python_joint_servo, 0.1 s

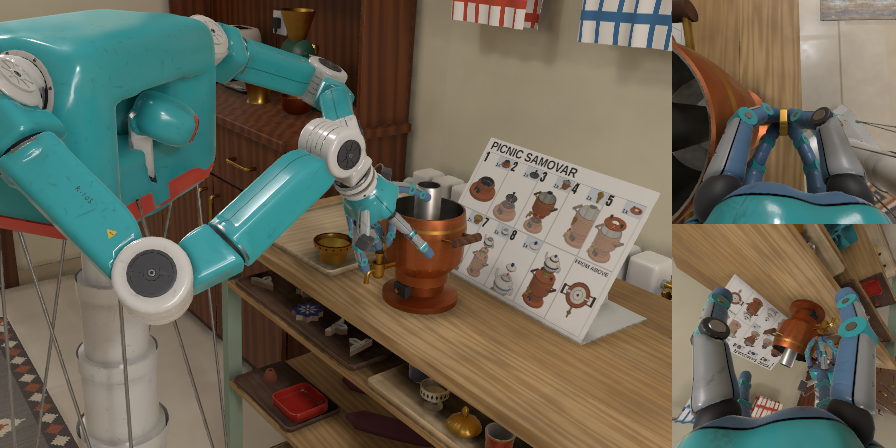R joints 49 17 -32 98 -129 80 95, 509 8 248, 31 60 -74, -82 56 11, 126, tips 0 -73 123, 72 0 123, 0 72 123, -72 0 123. L joints 44 63 -62 124 -136 55 -7, 440 202 139, 46 -33 -83, 3 -92 38, 9, tips 0 11 122, 12 0 122, 0 -11 122, -12 0 121. Torso joints 482. Base. Camera 734 -1048 675, -27 89 -36, 95 30 4
right.servo_j([0.849, 0.305, -0.555, 1.714, -2.244, 1.392, 1.657])
right.gripper.move(0.126)
right.move_thumb(0.000, -0.073, 0.123)
right.move_index(0.072, 0.000, 0.123)
right.move_middle(0.000, 0.072, 0.123)
right.move_ring(-0.072, 0.000, 0.123)
left.servo_j([0.765, 1.103, -1.086, 2.162, -2.370, 0.966, -0.126])
left.gripper.move(0.009)
left.move_thumb(0.000, 0.011, 0.122)
left.move_index(0.012, 0.000, 0.122)
left.move_middle(0.000, -0.011, 0.122)
left.move_ring(-0.012, 0.000, 0.121)
torso.move(0.482)
base.move(0.000, 0.000, 0.000)

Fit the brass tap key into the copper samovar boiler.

left.servo_j([0.755, 1.091, -1.091, 2.149, -2.387, 0.959, -0.127])
left.gripper.move(0.000)
left.move_thumb(0.000, 0.001, 0.117)
left.move_index(0.001, 0.003, 0.116)
left.move_middle(0.000, 0.001, 0.116)
left.move_ring(-0.001, 0.003, 0.116)
